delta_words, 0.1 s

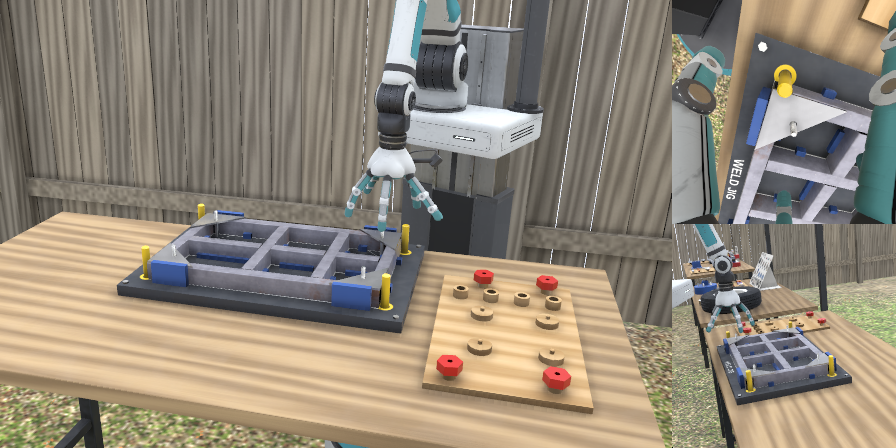R 128 497 1399, 0 100 1, -76 1 -65, 158, tips 0 -90 147, 112 -36 130, 53 73 147, -53 73 146, -112 -36 130. Base. Camera 597, 1 35 94, 100 -2 0

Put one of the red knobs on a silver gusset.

R right 5 near 4 close 7t500508500i501500499m496494500r505493500l499500499 B500500500
